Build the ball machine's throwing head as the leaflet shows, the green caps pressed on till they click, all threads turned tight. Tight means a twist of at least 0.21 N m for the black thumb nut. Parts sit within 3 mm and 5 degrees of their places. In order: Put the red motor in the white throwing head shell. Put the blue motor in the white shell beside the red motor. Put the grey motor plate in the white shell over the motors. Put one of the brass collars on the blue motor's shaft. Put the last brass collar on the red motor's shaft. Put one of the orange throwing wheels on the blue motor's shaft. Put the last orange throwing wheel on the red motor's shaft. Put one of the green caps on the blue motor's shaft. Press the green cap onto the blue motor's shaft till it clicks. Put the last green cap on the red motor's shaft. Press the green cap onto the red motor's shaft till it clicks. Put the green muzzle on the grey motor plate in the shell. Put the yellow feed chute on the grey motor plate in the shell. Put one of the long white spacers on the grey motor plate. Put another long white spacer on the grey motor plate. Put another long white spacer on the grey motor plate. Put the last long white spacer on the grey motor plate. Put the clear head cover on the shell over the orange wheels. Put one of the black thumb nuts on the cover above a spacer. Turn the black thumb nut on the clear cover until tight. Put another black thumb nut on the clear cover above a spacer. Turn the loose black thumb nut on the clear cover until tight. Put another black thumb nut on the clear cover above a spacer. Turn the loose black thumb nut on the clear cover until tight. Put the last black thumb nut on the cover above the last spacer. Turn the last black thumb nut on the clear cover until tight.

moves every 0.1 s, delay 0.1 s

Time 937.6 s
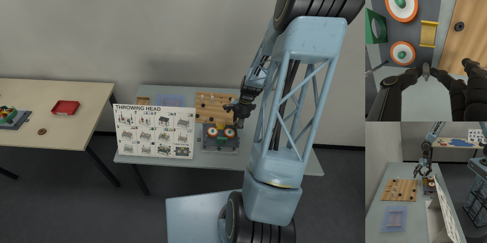C552 R583689403500600502503498600015t500480675i530594677m500518678r470595676e565521343

Rt500497500m500503500
Rt500493500i500510495m500506500r500510495
Rt500494500i500519490r500517491
Ri500523486r500517491
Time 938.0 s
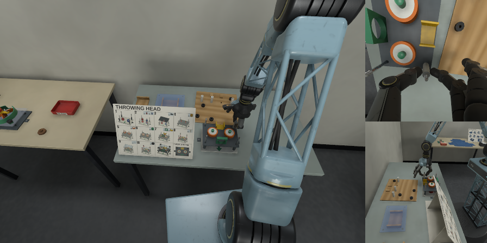C552 R583689403500600502503498600020t500477675i530596676m500520678r470596676e565521343

Ri500519487m500502500r500516489
Ri500511491r500514489
Ri500509492m500501500r500512491
Ri500505496
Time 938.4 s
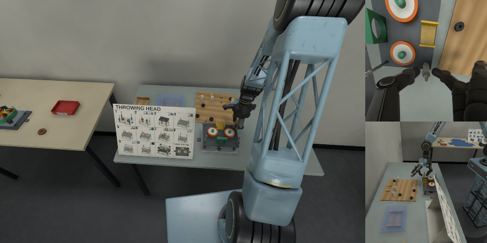C552 R583689403500600502503498600028t500473675i530618663m500524678r470616664e565521343

Ri500505496r500504497
Ri500505496
hold
R500499500
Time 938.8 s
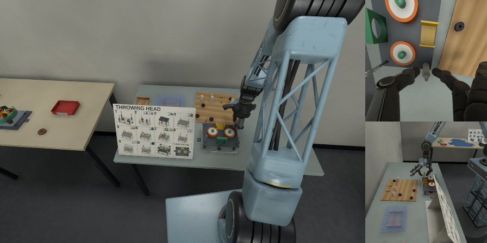C552 R583689403500600502503498600029t500473675i530623658m500525678r470624657e565521343

R500497500
R500491500
R500484500
R499473502
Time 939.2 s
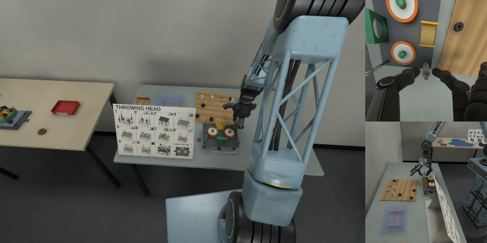C552 R583688402500600502503498600029t500473675i530625657m500525678r470624657e565520342

R497467508
R491471526
R485482543
R481497554499500500500
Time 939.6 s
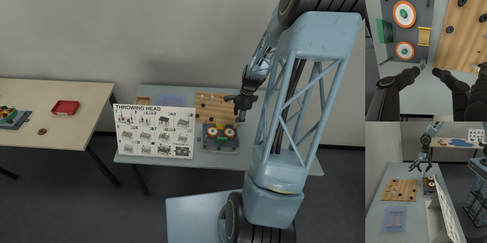C551 R581675408500600503503497600029t500473675i530625657m500525678r470624657e562516337

R479507556
R479514556
R480517556500500500500
R480519556
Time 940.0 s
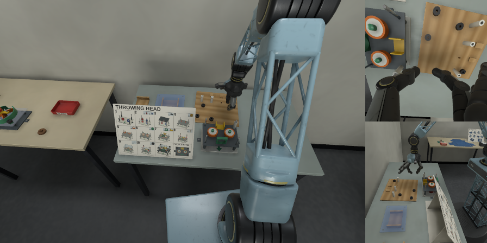C552 R573677430500600501503499600029t500473675i530625657m500525678r470624657e557525350

R480520555500500500500
R480520555
R481520553
R483519545501500501500
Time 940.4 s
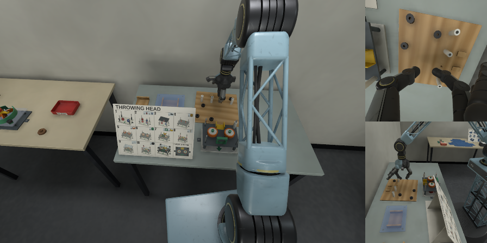C552 R565685454501600499503500600029t500473675i530625657m500525678r470624657e553542366

R487518535
R493516522
R497515512
R499511505
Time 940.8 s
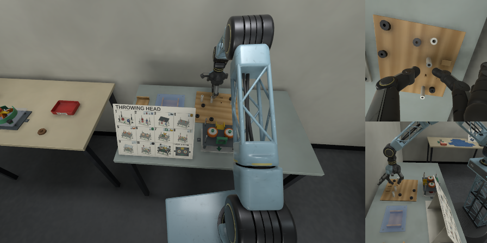C552 R559692469500600499503501600029t500473675i530625657m500525678r470624657e551556376

R500506502
hold
hold
hold
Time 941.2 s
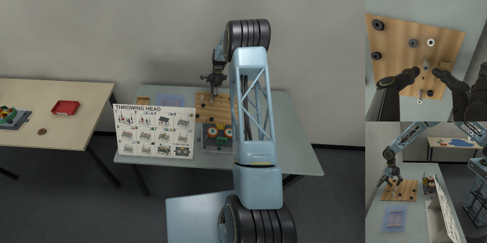C552 R559696471500600500503500600029t500473675i530625657m500525678r470624657e551558377

hold
hold
R500502500
R500505500
R501512500
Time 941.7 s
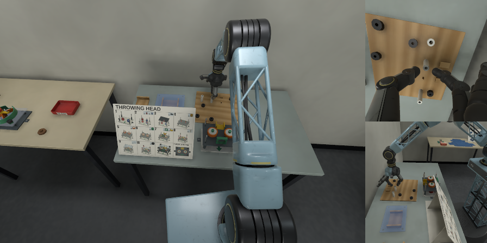C552 R559697471500600500503500600029t500473675i530625657m500525678r470624657e551559378

R501517500
R500518500
R500515500
R500508500
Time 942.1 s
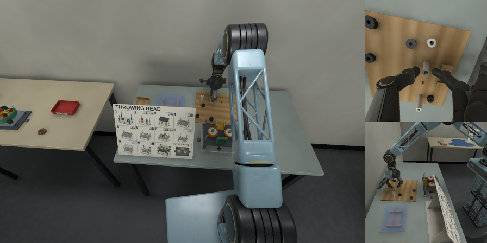C552 R559703471500600500503500600029t500473675i530625657m500525678r470624657e551562379

R500502500
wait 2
Rt500501500m500498500
Rt500504500m500495500
hold
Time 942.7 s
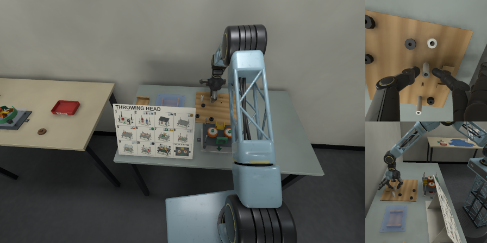C552 R559704471500600500503500600029t500473675i530625657m500525678r470624657e551563380

Rt500504500m500495500
Rt500504500m500495500
Rt500504500m500495500
Rt500504500m500495500
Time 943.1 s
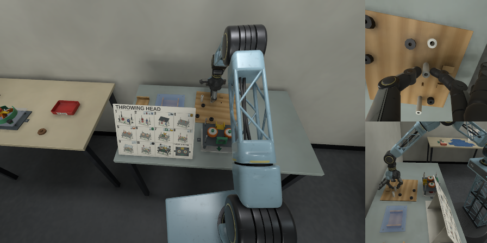C552 R559704471500600500503500600019t500477675i530625657m500519678r470624657e551563380

R500499500t500499500m500499500
R500493500t500502499i500498502m500495498
R500486499t500504498i500494505m500491496r500496503
R498477493500501500500t500507497i500493506m500489495r500493506
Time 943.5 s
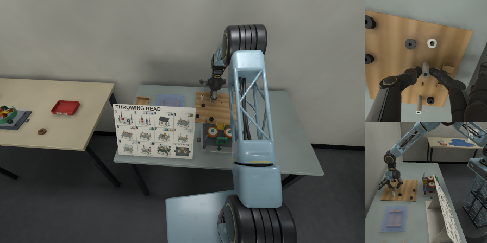C552 R559703471500600500503500600016t500478676i530625657m500517678r470624657e551562379

R496473485i500493506r500493506
R492472471500502500500t500507498i500492506r500492506
R489475458500503500500i500492506r500492506
R486477451500503499500i500492506r500492506
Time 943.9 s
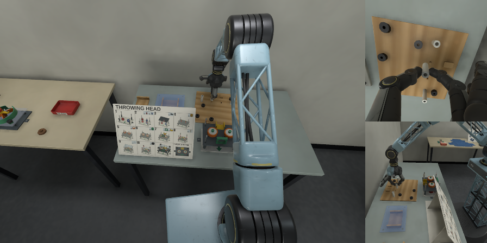C552 R557693464500600501505499600013t500479675i530617664m500515677r470617663e550552373

R486477450500503499500i500492505r500492505
R486478450499503500500i500492505r500492505e486463466
R486478450499503500500e488465465
R486478450499504500500i500494503r500493504e490467463
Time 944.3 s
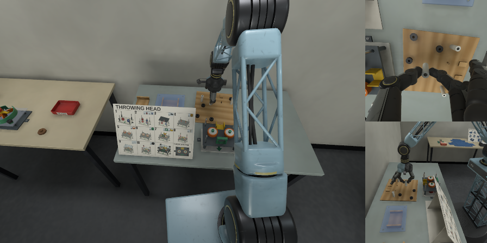C552 R551683444500600502509498600013t500480675i530607671m500515677r470607670e545534359

R486478450500504500500
R486478450500503500500i500495502r500494503
R487479452499503500500i500495502m500490497
R488483458i500495502r500497501
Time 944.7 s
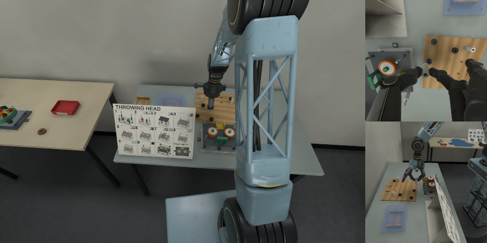C552 R545674423500600503515497599013t500480675i530601674m500515677r470600674e541520342

R491488466499502499500i500495502r500497501
R493495476
R495500484499501500500i500498501r500497501
R498504493
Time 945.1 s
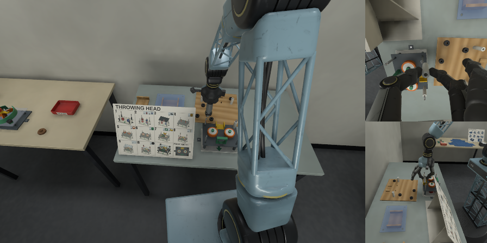C552 R541668408501600503517497598012t500480675i530595676m500516678r470596675e540512330

R500505498
hold
hold
hold
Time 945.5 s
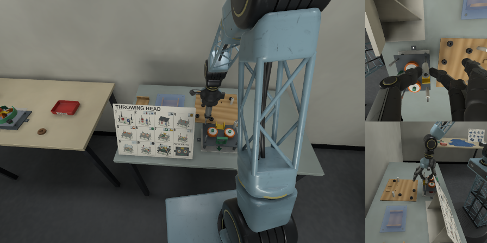C552 R541670406501600502518498598012t500480675i530594676m500516678r470594676e539512330

hold
hold
R500500500501500500500
R500500500502500501500
R500501500
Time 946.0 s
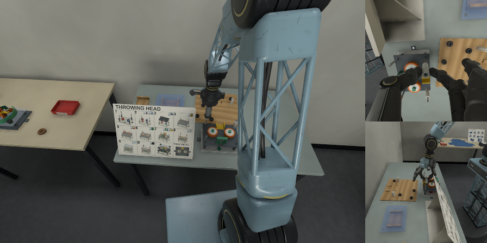C552 R540670406501600503518497598012t500480675i530594676m500516678r470594676e539512330

R500502500
R500504501
R500504501
R500504500
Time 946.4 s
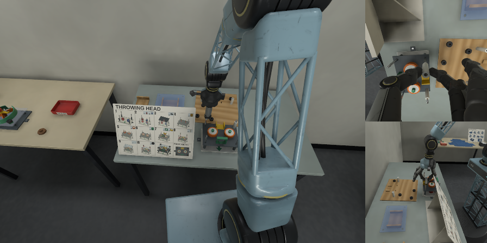C552 R541671406500600504518496598012t500480675i530594676m500516678r470594676e540512330

R500503500
hold
hold
hold
hold
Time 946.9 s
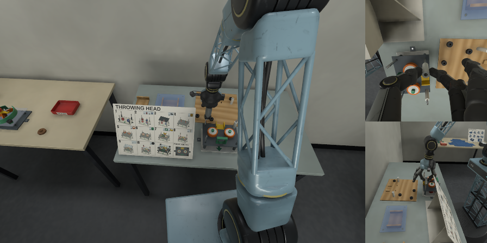C552 R540672406500600504518496598012t500480675i530594676m500516678r470594676e540513331

hold
R500505500
R500510500
R500517500
R500522499
R500525499
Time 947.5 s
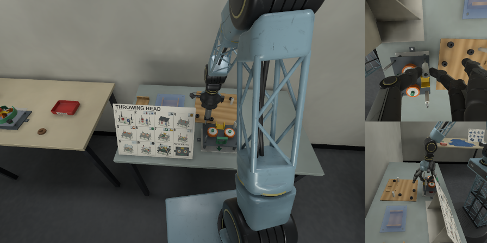C552 R540676406500600504518496598012t500480675i530594676m500516678r470594676e539515334

R500525500
R500520500
R500514500
R500508499
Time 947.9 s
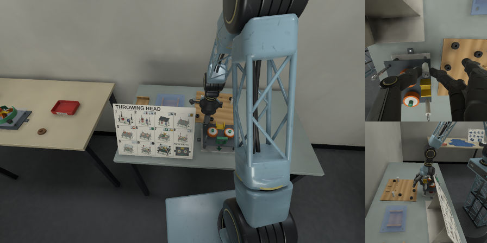C552 R540687406500600504518496598012t500480675i530594676m500516678r470594676e539520342

R500505499
R500502500
hold
R501500500
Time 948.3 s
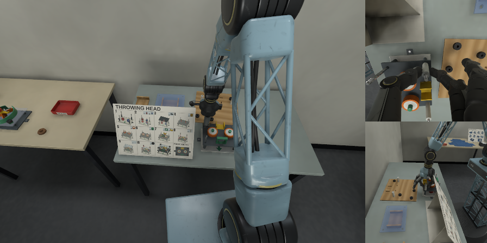C552 R540689406500600504518496598012t500480675i530594676m500516678r470594676e539521343

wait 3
Rt500503499m500495498
Rt500499500m500499500
Rm500501500
Rt500499500
Rt500499500m500501500
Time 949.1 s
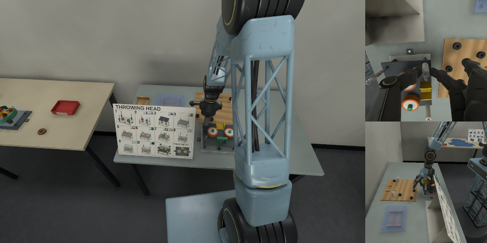C552 R541689406500600504518496598015t500479675i530594676m500517678r470594676e539521343

Rt500499500m500501500
Rt500494500i500502499m500505500r500502499
Rt500494500i500515492m500508500r500515492
Ri500517491m500507500r500520489
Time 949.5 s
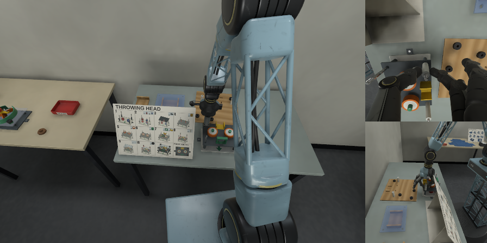C552 R541689406500600504518496598018t500477675i530594676m500518678r470595676e539521343

Ri500517490m500504500r500520488
Rt500500501i500516489r500517488
Ri500514490r500512491
Ri500511492
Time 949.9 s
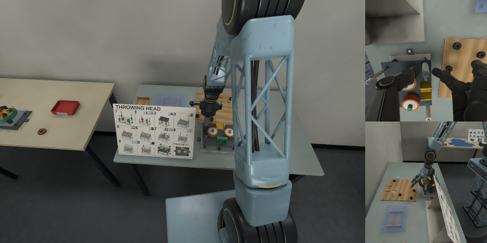C552 R541689406500600504518496598029t500472676i530616664m500525678r470619662e539521343

Rr500504497
Ri500502498
hold
Ri500502498r500501499
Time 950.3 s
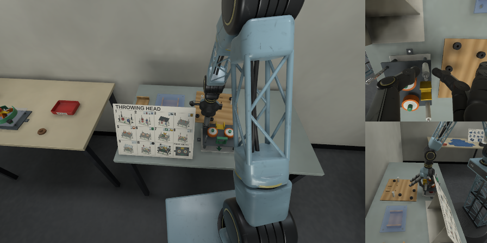C552 R541689406500600504518496598028t500473676i530623659m500525678r470624658e539521343

R500499500i500504497
R500494500
R500488500i500502498r500502498
R500479501
